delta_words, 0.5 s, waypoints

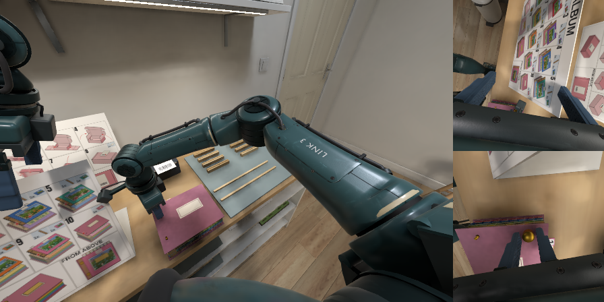R -219 437 264, 0 100 0, -69 0 73, 27. L -350 193 180, -30 93 -21, -56 0 83, 108. Base. Camera 509, 0 61 80, 100 0 0

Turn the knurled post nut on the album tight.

R away 1 ccw 61 L right 0
